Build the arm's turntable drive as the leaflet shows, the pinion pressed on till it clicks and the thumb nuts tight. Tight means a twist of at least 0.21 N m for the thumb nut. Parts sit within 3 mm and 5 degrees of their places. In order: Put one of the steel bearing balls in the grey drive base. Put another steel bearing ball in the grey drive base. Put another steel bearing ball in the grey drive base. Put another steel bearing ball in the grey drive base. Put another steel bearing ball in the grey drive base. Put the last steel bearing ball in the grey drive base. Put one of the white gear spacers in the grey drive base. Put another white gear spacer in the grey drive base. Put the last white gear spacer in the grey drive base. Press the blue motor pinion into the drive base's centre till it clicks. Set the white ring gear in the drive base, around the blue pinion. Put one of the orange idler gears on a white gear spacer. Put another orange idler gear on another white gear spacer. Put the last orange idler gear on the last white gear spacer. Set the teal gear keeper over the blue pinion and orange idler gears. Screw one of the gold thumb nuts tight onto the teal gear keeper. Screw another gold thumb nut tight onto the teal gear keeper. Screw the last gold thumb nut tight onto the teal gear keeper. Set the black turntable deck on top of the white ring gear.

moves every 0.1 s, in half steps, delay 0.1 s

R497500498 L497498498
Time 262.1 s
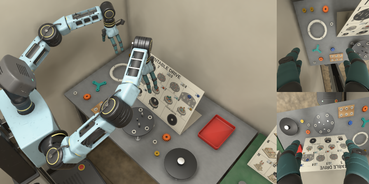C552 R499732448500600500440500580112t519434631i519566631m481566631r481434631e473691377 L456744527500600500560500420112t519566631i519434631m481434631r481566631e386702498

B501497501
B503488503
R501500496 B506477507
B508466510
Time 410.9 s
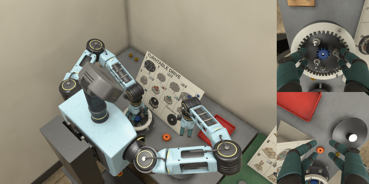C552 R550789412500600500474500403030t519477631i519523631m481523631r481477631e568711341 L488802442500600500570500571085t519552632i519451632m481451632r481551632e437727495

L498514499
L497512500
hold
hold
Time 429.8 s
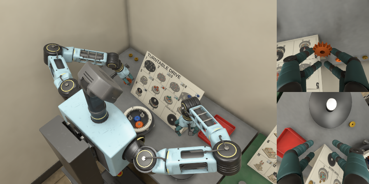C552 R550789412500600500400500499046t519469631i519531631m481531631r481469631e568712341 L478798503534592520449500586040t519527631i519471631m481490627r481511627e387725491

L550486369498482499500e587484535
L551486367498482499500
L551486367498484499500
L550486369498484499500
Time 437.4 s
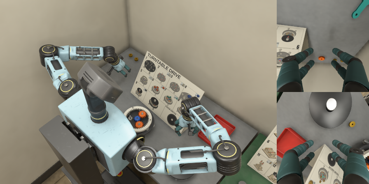C552 R549789412500600500400500499046t519469631i519531631m481531631r481469631e568712341 L467793526526592528425501566047t519531631i519468631m481469631r481531631e382725488

L564534603503496500500e606482553
L586540591504494501500
L599542581
L604544574503496500500
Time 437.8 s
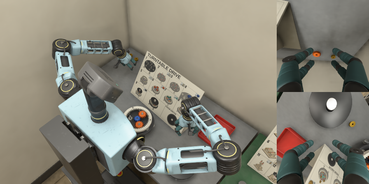C552 R550789412500600500400500499046t519469631i519531631m481531631r481469631e568712341 L480800543525592529423501564047t519531631i519468631m481469631r481531631e401723496

L604544569503496500500
L602542565
L588540556
L574538545
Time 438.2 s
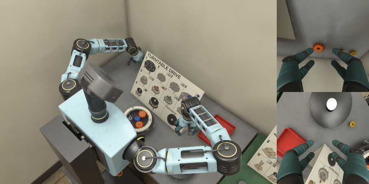C552 R550789412500600500400500499046t519469631i519531631m481531631r481469631e568712341 L495807553524593529422500563047t519531631i519468631m481469631r481531631e418727498

L552534528503498500500
L531528512
L514520501
L505512497
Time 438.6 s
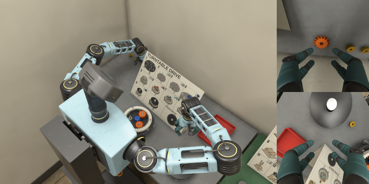C552 R550789412500600500400500499046t519469631i519531631m481531631r481469631e568712341 L503812559524592530422500562047t519531631i519468631m481469631r481531631e434735495

hold
hold
hold
hold
hold
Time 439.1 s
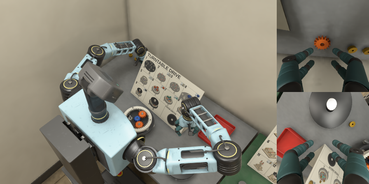C552 R550789412500600500400500499046t519469631i519531631m481531631r481469631e568712341 L503814559524592531421500562047t519531631i519468631m481469631r481531631e435736495

L498498496
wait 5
L499498494
hold
hold
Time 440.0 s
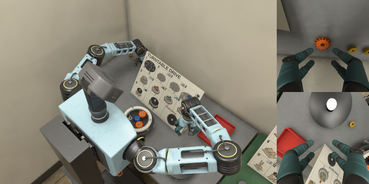C552 R550789412500600500400500499046t519469631i519531631m481531631r481469631e568712341 L503814558524592531421500562047t519531631i519468631m481469631r481531631e435736495

hold
L498504499t500505500i500495500m500495500r500505500
L500514497
L500526497i500496500
L501534496t500501500
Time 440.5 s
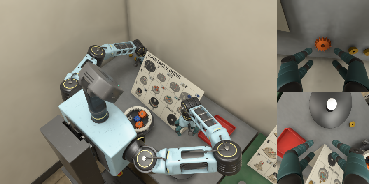C552 R550789412500600500400500499046t519469631i519531631m481531631r481469631e568712341 L503815558524592530421500562055t519536631i519465631m481466631r481534631e435736495

L500532497
L500522497
L500512497
hold
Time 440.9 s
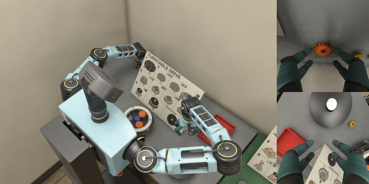C552 R550789412500600500400500499046t519469631i519531631m481531631r481469631e568712341 L504820558524592530421500562056t519536631i519464631m481465631r481535631e438740493

hold
hold
Lt500494500i500506500m500506500r500494500
Lt500488500i500512500m500512500r500488500
Lt500488500i500512500
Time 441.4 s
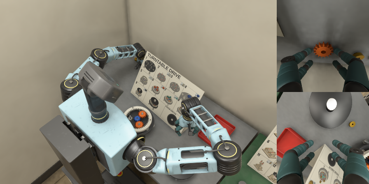C552 R550789412500600500400500499046t519469631i519531631m481531631r481469631e568712341 L504821558524592531421500562050t519533631i519467631m481467631r481533631e438741493

Lt500496499i500506499m500506499r500494499
Lt500494498i500512497m500509498r500491498
Lt500491497i500518495m500512496r500488496
hold
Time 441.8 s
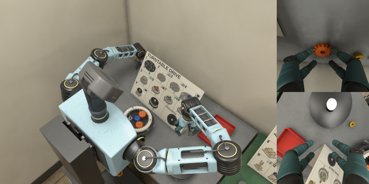C552 R550789412500600500400500499046t519469631i519531631m481531631r481469631e568712341 L504821558524592531421500562042t519529631i519471631m481478630r481522630e438741493

L497496498t500487497i500520495m500510497r500490497
L497494498m500506499r500494499
L497488498m500503500r500497500
L498482496e502486504
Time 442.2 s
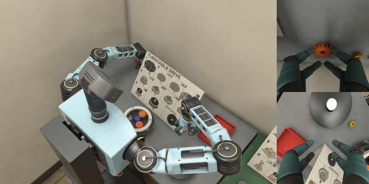C552 R550789412500600500400500499046t519469631i519531631m481531631r481469631e568712341 L504820558524592531421500562040t519528631i519471631m481489627r481511627e438740493

L498474496
L498470496
L500470497
L497476498
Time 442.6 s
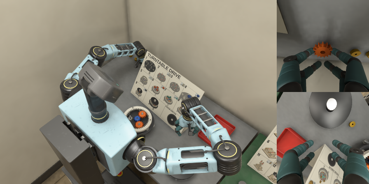C552 R550789412500600500400500499046t519469631i519531631m481531631r481469631e568712341 L504817558524592531421500562040t519528631i519471631m481489627r481511627e437737494

L498484499
hold
L500496497
hold
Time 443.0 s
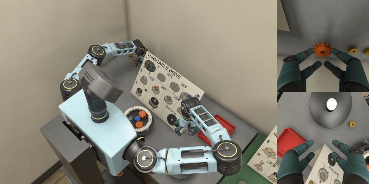C552 R550789412500600500400500499046t519469631i519531631m481531631r481469631e568712341 L504814558524592531421500562040t519528631i519471631m481489627r481511627e436736495

hold
L488494493
L476490486500498500500
L450482473498486499500
L428474462498472499500
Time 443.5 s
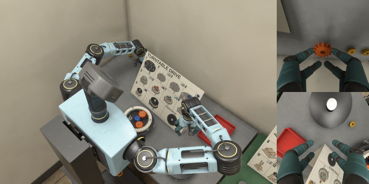C552 R550789412500600500400500499046t519469631i519531631m481531631r481469631e568712341 L502813557523592531421500561040t519528631i519471631m481489627r481511627e433734495

L405466449498458499500e399444512
L392462440500448500500
L385460433500442500500
L387460424500440500500
